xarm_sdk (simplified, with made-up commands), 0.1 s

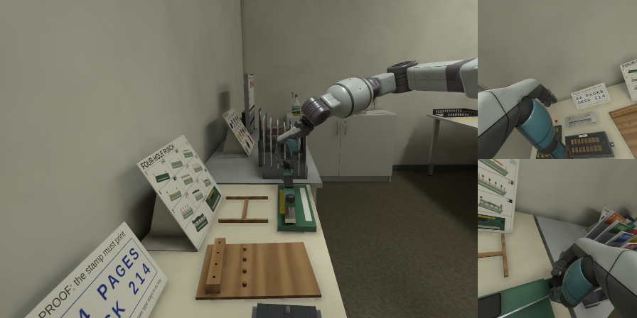R 584 -644 123, 2 1 -100, 57 -82 0, 22, tips 21 35 153, 34 78 155, 9 77 154. L 724 149 590, 0 0 -100, -99 -12 0, 119, tips 22 14 152, 30 -130 154, 6 -130 154. Camera 868 541 479, -7 -96 -26, -100 8 -4
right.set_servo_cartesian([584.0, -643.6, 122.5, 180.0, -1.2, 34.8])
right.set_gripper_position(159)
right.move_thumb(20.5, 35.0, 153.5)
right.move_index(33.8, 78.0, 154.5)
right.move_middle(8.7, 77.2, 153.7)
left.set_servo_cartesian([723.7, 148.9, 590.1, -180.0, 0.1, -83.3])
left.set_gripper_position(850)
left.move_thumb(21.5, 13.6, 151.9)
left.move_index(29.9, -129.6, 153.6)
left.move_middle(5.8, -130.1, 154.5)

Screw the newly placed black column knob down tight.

right.set_servo_cartesian([585.3, -644.5, 122.0, 180.0, -0.4, 9.5])
right.set_gripper_position(55)
right.move_thumb(22.6, 40.4, 152.3)
right.move_index(33.4, 75.5, 153.8)
right.move_middle(8.7, 77.7, 153.4)
left.set_servo_cartesian([724.6, 148.8, 589.4, -180.0, 0.1, -83.3])
